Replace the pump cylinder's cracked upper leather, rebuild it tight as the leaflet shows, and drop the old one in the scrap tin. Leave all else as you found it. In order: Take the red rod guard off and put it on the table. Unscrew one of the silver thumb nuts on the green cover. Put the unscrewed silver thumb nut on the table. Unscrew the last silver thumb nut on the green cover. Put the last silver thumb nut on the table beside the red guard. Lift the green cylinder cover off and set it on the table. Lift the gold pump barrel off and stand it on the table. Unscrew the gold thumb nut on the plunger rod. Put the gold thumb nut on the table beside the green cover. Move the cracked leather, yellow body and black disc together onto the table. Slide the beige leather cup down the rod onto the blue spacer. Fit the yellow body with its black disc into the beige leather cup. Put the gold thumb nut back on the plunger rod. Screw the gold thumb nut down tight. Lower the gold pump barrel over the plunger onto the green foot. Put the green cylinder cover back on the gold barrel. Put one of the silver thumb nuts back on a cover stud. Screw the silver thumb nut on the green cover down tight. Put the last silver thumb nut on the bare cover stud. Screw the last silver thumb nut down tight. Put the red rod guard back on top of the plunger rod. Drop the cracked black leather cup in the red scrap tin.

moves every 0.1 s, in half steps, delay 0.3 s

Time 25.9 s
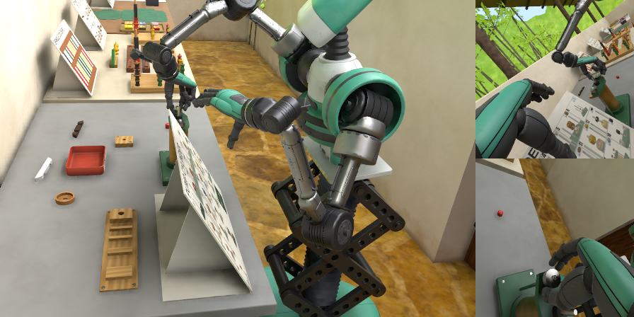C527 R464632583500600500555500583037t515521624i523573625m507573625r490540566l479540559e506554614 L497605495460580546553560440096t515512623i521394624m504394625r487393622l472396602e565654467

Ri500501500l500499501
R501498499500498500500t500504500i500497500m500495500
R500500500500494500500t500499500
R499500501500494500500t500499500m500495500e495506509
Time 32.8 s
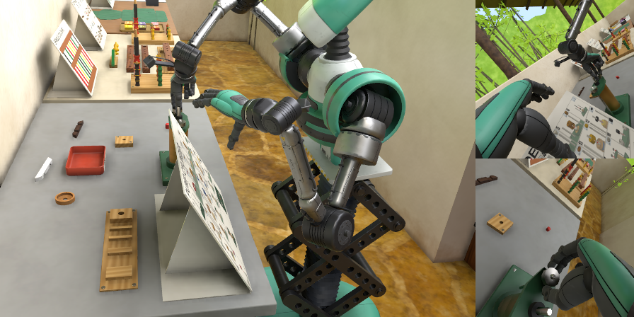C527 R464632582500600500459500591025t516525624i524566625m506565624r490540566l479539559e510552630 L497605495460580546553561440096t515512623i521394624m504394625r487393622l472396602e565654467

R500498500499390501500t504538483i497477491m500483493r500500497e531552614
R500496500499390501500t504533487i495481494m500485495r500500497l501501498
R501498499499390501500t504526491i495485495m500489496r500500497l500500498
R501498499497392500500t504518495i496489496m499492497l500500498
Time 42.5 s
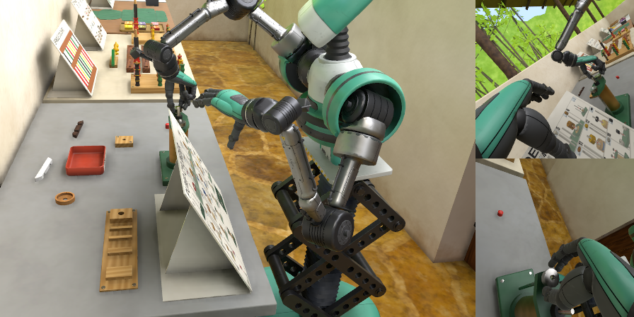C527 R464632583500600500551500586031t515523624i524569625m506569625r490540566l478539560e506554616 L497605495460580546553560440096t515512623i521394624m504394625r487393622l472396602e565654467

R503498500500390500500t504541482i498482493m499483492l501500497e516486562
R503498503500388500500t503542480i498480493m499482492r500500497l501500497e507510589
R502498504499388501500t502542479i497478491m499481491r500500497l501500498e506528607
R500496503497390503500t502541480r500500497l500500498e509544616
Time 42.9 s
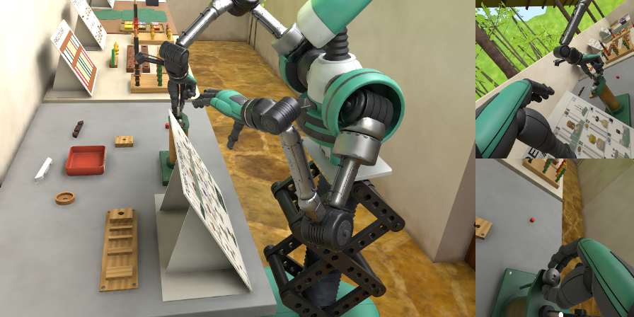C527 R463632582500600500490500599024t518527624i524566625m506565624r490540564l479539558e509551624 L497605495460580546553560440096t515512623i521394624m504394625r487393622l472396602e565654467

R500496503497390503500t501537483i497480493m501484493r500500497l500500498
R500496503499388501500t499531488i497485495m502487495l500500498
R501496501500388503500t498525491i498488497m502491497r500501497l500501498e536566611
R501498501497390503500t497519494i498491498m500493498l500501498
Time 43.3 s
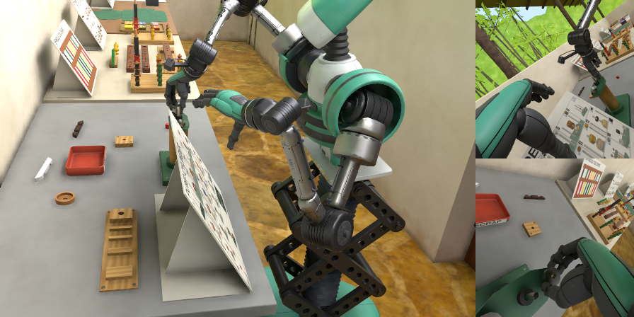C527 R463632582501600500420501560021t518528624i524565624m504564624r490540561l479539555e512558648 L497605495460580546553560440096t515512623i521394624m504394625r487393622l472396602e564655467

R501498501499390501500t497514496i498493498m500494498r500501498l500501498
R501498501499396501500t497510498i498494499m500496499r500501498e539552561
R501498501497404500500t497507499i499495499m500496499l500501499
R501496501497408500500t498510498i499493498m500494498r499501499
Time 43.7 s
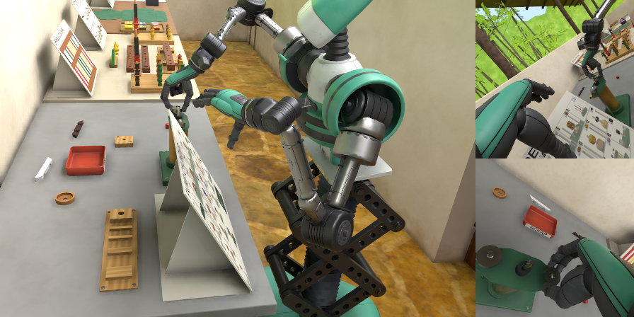C527 R464632582501600500402501481023t517528624i524566625m506566625r490541558l479540552e520572668 L497605495460580546553560440096t515512623i521394624m504394625r487393622l472396602e564655467

R501498501497410500500t499513496i499491497m500492497r499502499e496546513
R501498501496418502500t500512497i498492498e484548502
R500496503497450500500
Rt501517495i498491497m500490496
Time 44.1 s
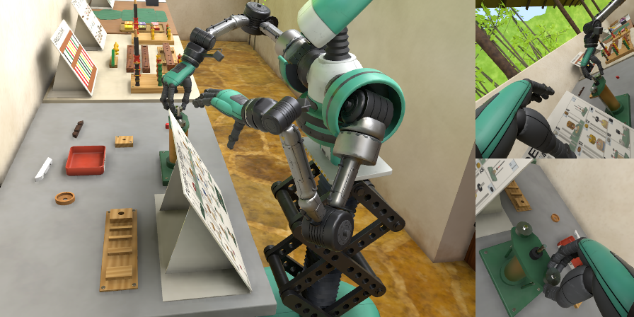C527 R464631582500600501438501421024t515527624i524566625m506567625r490542556l478541551e522581673 L497605495460580546553560440096t515512623i521394624m504394625r487393622l472396602e565654467

Rt501518494i499489496
R501496501497500500500
Rt501519494m500489496
Rt501521493i498488496m500488495
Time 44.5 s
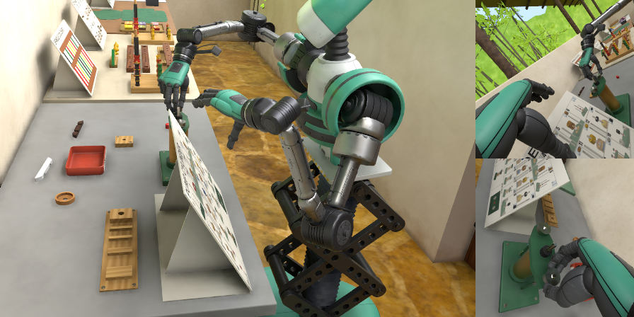C527 R464632582500600501464501407024t515528624i523566625m506567625r490543556l478541551e521584673 L497605495460580546553560440096t515512623i521394624m504394625r487393622l472396602e565654467

Rt501516496i498491498m500491497
R503496500500504500500t500505499i499497499m500497499
R501498501500514500500t500499500i500501500m500501500
R500498500501546499500t500499500i500501500m500501500
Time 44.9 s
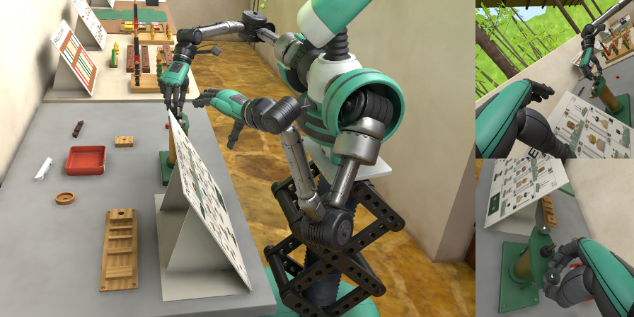C527 R464632582500600499464499407023t515528624i524566625m506567625r490543556l478541551e521584673 L497605495460580546553560440096t515512623i521394624m504394625r487393622l472396602e565654467

R500498500501576499500t500498500i500502500m500502500
R500500500503592500500t500498500i500502500m500502500
R500500500501596499500t501497500i500503500m500503500
R500500500500600500500e473464467
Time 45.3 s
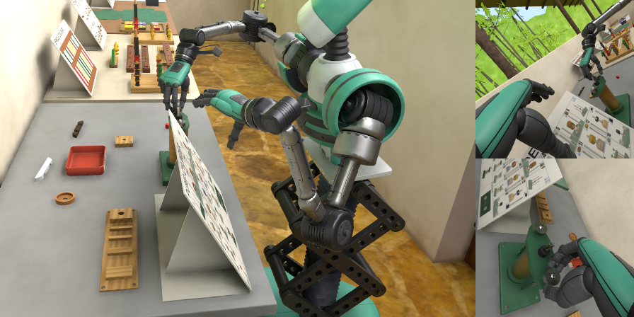C527 R464631582501600500443500418028t515526624i524568625m506569625r490543556l478541551e522583674 L497605495460580546553560440096t515512623i521394624m504394625r487393622l472396602e565654467

R500500500501606501500
R500500500503610500500t500499500r500498504l500500503e447450425
R499502499501612499500t499499500r500499503l500499503
R500502500503612497500r500498507l501498506e446460400
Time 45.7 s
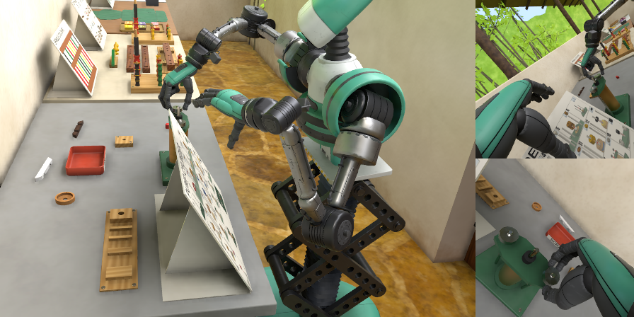C527 R464631582501600499403500476034t516523624i524571625m506572625r490543556l478541551e517576668 L497605495460580545553560440096t515512623i521394624m504394625r487393622l472396602e565654467

R501502501503612497500i499501500r500499504l501499503
R501500501504612498500t500499500r500500504l500500503e460478402
R503500500504610496500r500500502l500500502e477462399
R504500498501610496500r500500502e493452403
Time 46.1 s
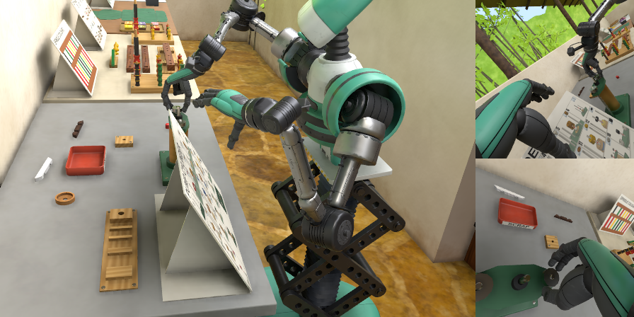C527 R463631582500600499417501556035t515522624i524571625m506572625r490541561l478540556e506568649 L497605495460580545553560440096t515512623i521394624m504394625r487393622l472396602e564655467

R503498500503612497500e496466414
R503498500503606497500r500499501l501500501e495484429
R503500500500588497500r500499501e494496451
R504504498500576497500e514472442
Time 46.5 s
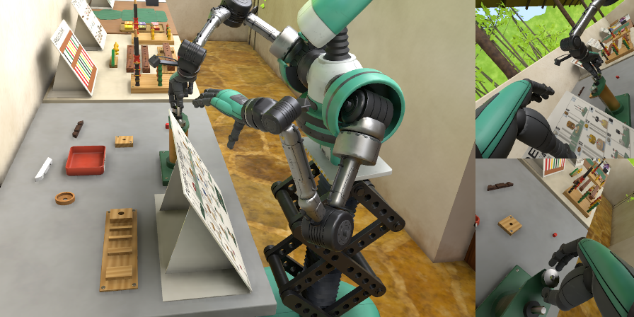C527 R463631583499600499485501599036t515521624i523572625m506572625r490541564l478540558e503561629 L497605495460580545553560440096t515512623i521394624m504394625r487393622l472396602e565654467

R501500499500560497500e529452428
R500496497500532500500e523466453
R501496499
R501500501499502499500
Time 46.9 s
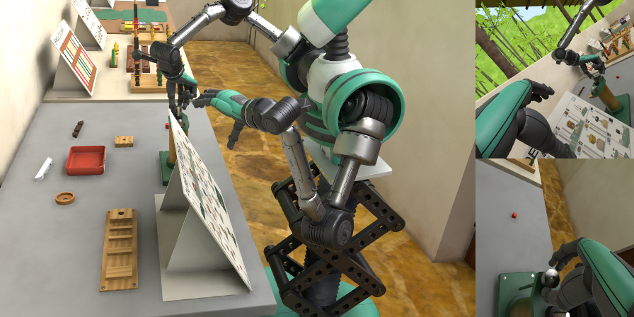C527 R464632583500600501548499588037t515521624i523572625m506572625r490540565l479540559e506555616 L497605495460580545553560440096t515512623i521394624m504394625r487393622l472396602e564654467

hold
hold
hold
R500498500500496500500t500502500i500499500m501498500r500500501
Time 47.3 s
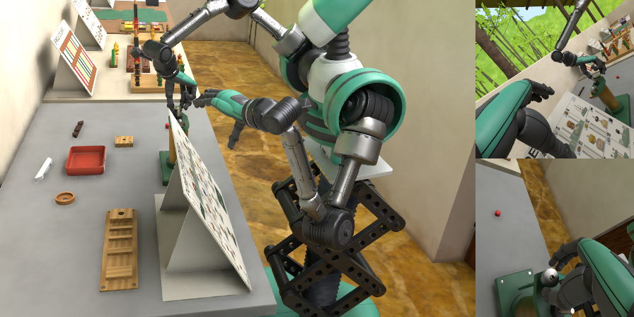C527 R464631583500600500556500583036t515521624i523572625m506572625r490540565l479540559e506554614 L497605495460580546553560440096t515512623i521394624m504394625r487393622l472396602e565654467

R500500500500492500500t500505500i500495500m501495500
R501500501500492500500m500495500e497504509
R501500501500486500500t500499500i500495500m500495500e498504514
R501500501499452501500t500505499i500499500m500498499
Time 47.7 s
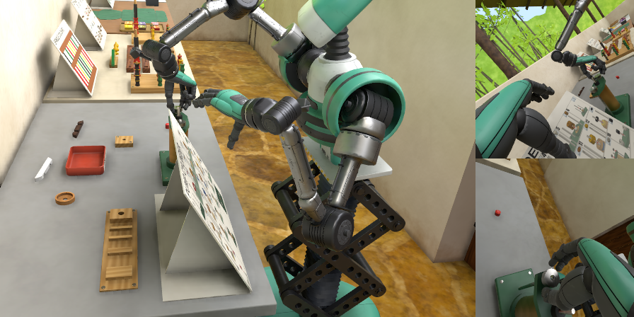C527 R464631583500600500554500584035t515522624i523572625m506571625r490540566l479540559e507554614 L497605495460580546553560440096t515512623i521394624m504394625r487393622l472396602e565654467

R500498500499412501500t501520495i499493498m500493497r500500498l500500499
R501498499500394503500t503535487i498486495m499486493r500500497l500500497
R501498501500390503500t504544479i498480492m499480490e516488565
R500498503500388500500t504541480r500500497l501500498e504514592
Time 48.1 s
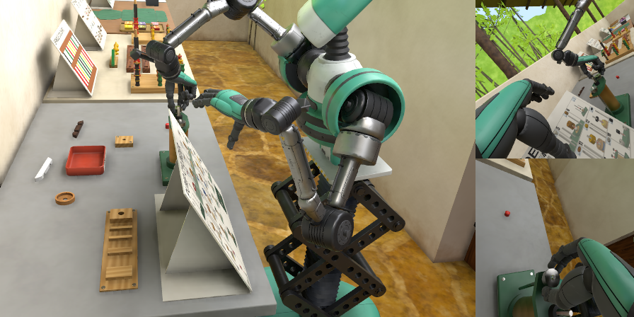C527 R463632583500600499530501595028t516524624i523567625m506566625r490540566l479540559e508552618 L497605495460580546553560440096t515512623i521394624m504394625r487393622l472396602e565654467

R500496503499388501500t503541481i497479493m499480491r500500497l501501498e503530607
R500496503499390501500t503537484i497482494m498482492l501501498e509542616
R499496501499390501500t501531488i497486496m499486495r500500497l500500498
R500498500499390501500t500524492i498490497m500490497l500500498
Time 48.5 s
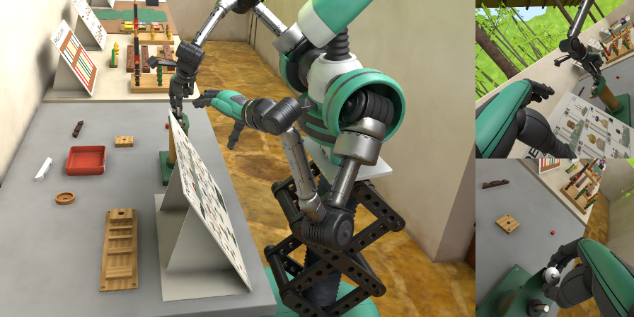C527 R464632582501600500450500586022t517527624i525565624m507565624r490540562l479540556e510553636 L497605495460580546553561440096t515512623i521394624m504394625r487393622l472396602e565654467

R501496501497390503500t499516495i499494498m501494498r500501497l500500498e538566612
R501498501497390503500t498511497i499496498m501495498r500501497l500501498
R501498501499390501500t498507498i499497499m501496498l500501498
R503496500499396501500t498506499i499496499m500497499r500501498
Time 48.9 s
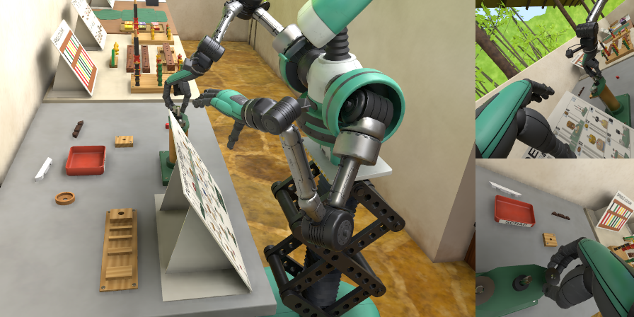C527 R464631582501600501402501522023t516527624i523566625m505565625r490540559l479540553e515564659 L497605495460580546553561440096t515512623i521394624m504394625r487393622l472396602e565654467

R503496500497404500500t499511497i499493498m500492497r500502500
R503498500497408500500t500521494i499487497m499487495l500500501
R501496501497410500500t502530489i498483495m499482493e498540511
R501496501497418500500m499482493r499501499l501500500e484540499
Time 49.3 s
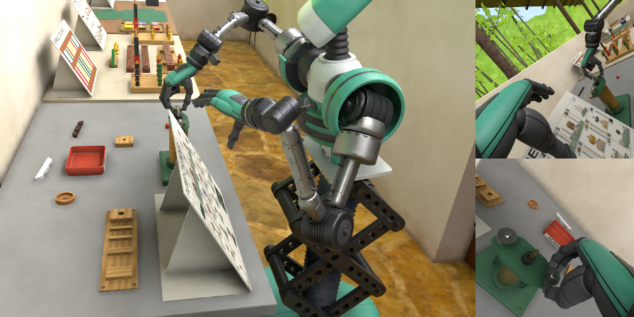C527 R464631582500600501416501446025t515527624i523567625m506567625r490541556l478541551e522577672 L497605495460580546553560440096t515512623i521394624m504394625r487393622l472396602e565654467

R501496501496450499500l500500499
Rt502526491i498486496m501485494
Rt502521493i498489497m501488495
Rt501516496i499491498m501491497
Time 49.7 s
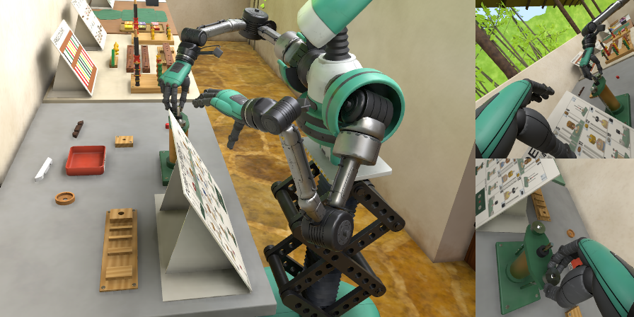C527 R464632582500600501462501408023t515528624i524566625m505565625r490543557l478541552e521584673 L497605495460580545553560440096t515512623i521394624m504394625r487393622l472396602e564655467

Rt501510498i499495499m500494498
R503498500500504500500t500503499i500498499m500498499
R503498500500514500500t500500499i500500499m500500499
R501498501501546499500t500499500i500501500m500501500
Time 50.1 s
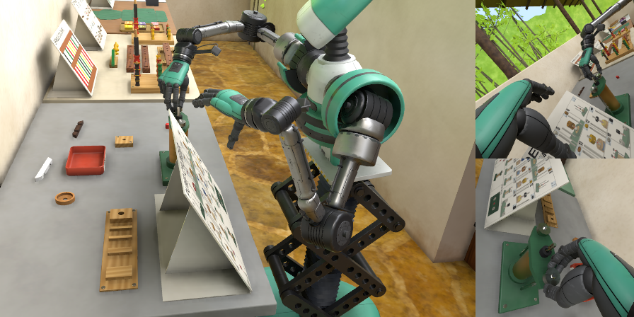C527 R464631582500600500464500407024t515527624i524566625m506566626r489543556l478541551e521584673 L497605495460580546553560440096t515512623i521394624m504394625r487393622l472396602e564655467

R501498501501578499500t501499500i500502500m500501500
R500500500500592500500t501498500i500502500m500501500
R500500500500596500500t500495500i499505500m500504499r500499502l500500501
R499500501501600499500t500496500m500504499r501498503l501499504
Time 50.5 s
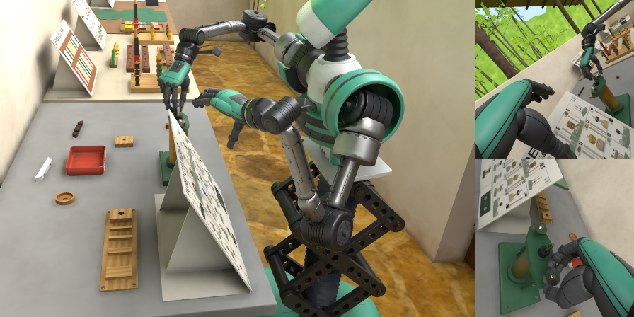C527 R464631582501600500443501418028t514526624i524568625m506569626r489543556l478541551e522583674 L497605495460580546553560440096t515512623i521394624m504394625r487393622l472396602e564655467

R497500500503606500500i500503500m500503500r500499503l501499503
R499500499503610500500i500499500r500499506l501498505e445450424
R501500499503612500500i500499500m500499500r500499505l500500503
R500500500501612499500r500500504l500500503e447458401
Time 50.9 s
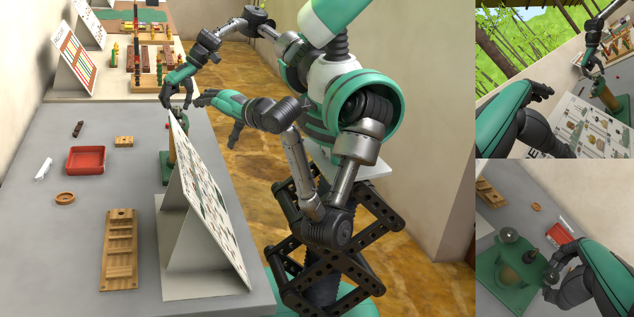C527 R464631582501600499403501476036t514522624i524573625m506573625r490541559l478541553e517577667 L497605495460580545553560440096t515512623i521394624m504394625r487393622l472396602e564655467

R500502500503612497500r500500502
R501500501503612497500r500500502l500500502e460478402
R504502498503610497500e477464402
R504502498503610497500e493452403
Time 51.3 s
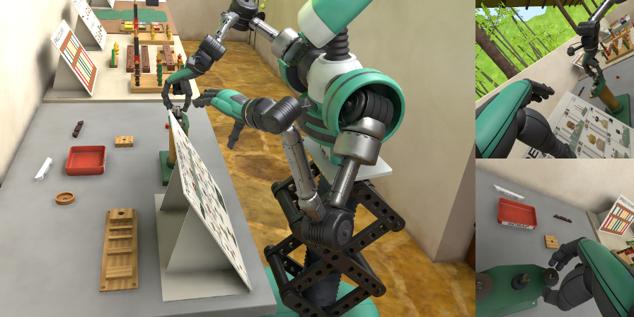C527 R463631582500600499417501556036t515521624i524572625m506572625r490541564l478540557e506568648 L497605495460580545553560440096t515512623i521394624m504394625r487393622l472396602e564654467

R503498500501612496500l501499501e496466414
R501496499501604496500e496484434
R503500500501588496500e496496452
R504504498500576497500e514470442
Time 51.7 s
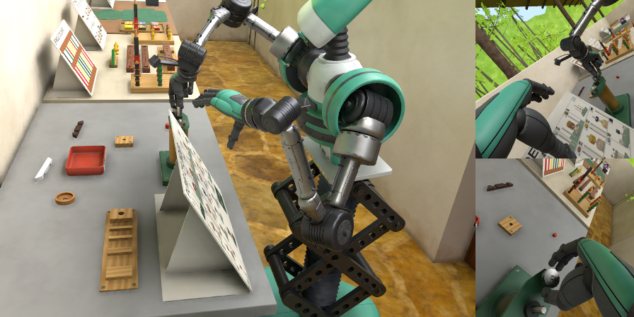C527 R463631583499600500485500599036t515521624i524572625m506572625r490541566l478540559e503561629 L497605495460580545553560440096t515512623i521394624m504394625r487393622l472396602e565654467

R501500499499560499500e529450425
R500494497500532500500
R501496499500510500500
hold
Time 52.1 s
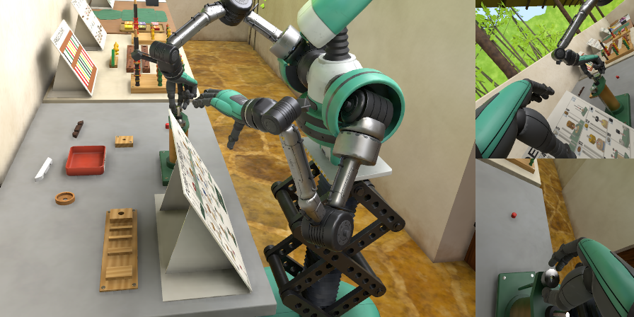C527 R464632583500600500548500588036t515521624i524572625m506572625r490541566l479539560e506554616 L497605495460580545553560440096t515512623i521394624m504394625r487393622l472396602e565654467

hold
hold
R501500499500496500500t500501500i500498500m501499500
R501500499500494500500t500505500i500495500m501495500
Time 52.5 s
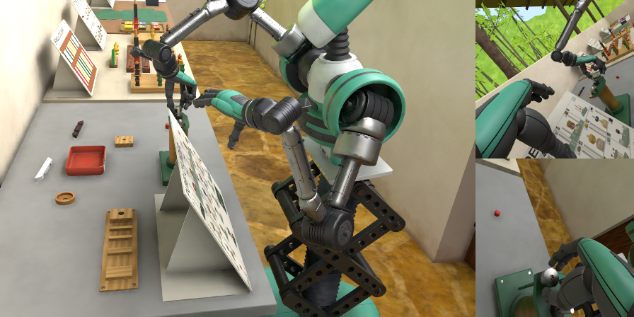C527 R464631583500600500556500583036t515521624i524572625m506572625r490541566l479539560e506554614 L497605495460580546553560440096t515512623i521394624m504394625r487393622l472396602e565654467

R500498500500492500500i500495500e499502507
R500498503500486500500t500504500i500495500m500495500e498502511
R500500503499450501500t501505499i500498499m499499499
R500500500499412501500t502519495i499492498m499493497r500500498l500500498
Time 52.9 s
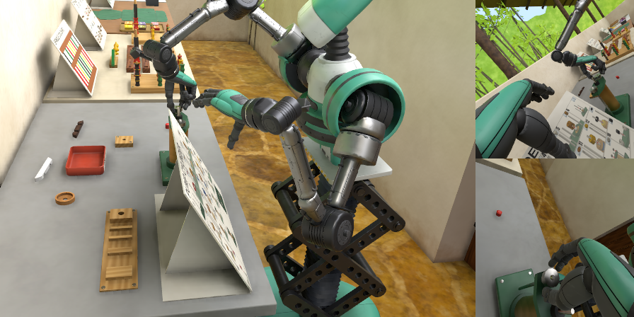C527 R464631582500600500553500585031t515523624i524569625m507569625r490541566l479539560e506554615 L497605495460580546553560440096t515512623i521394624m504394625r487393622l472396602e565654467

R503498500499394501500t504535487i498485495m499486494r500500497
R503498503500390500500t504543479i497480492m499482491l501500497e516488565
R503498503500388500500t503541480r500500497e506512590
R500498503499388501500t501540481i497478492m500482492r500500497l501501497e505530606
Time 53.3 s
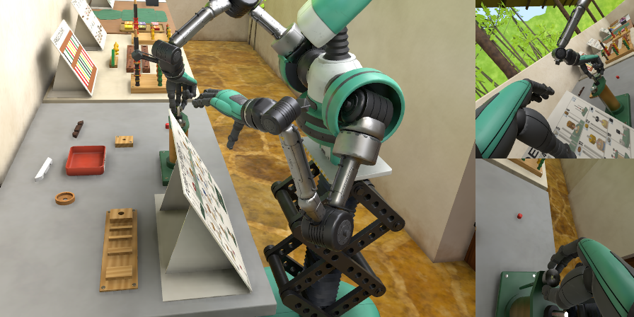C527 R463631582500600500510500599025t517526624i524565625m506566624r490541565l479539559e509550620 L497605495460580546553560440096t515512623i521394624m504394625r487393622l472396602e565654467

R500498503497390503500t500537484i498479493m501483494e509544616
R501496501499390504500t499531487i498483494m501487495r500500497l500500498
R501498501500388503500t498525491i498488496m501490496l500500498
R501498501499388501500t497518495i498491498m500493498r500501497l500500498e536568613
